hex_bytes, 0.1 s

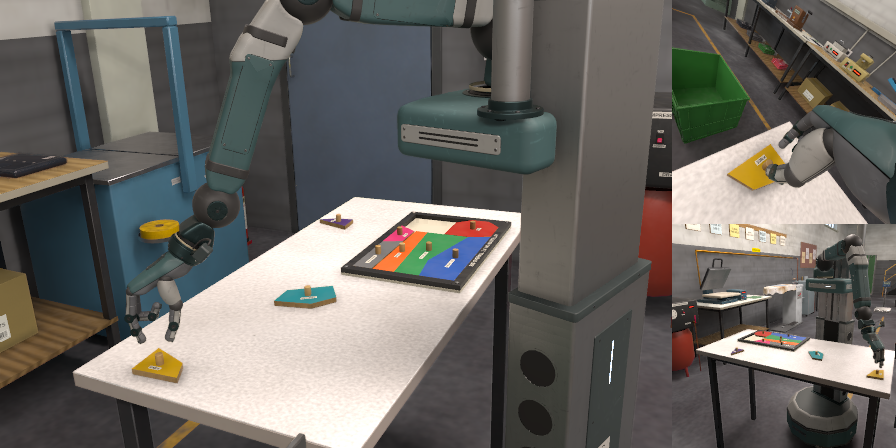R -322 503 976, 0 98 -18, -100 0 1, 18, tips 15 24 124, 16 69 126, 6 43 74. Base. Camera 1369, -2 32 95, 100 5 0

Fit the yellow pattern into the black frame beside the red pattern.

8068057FF800800800D18800800800800800800800800800800800800
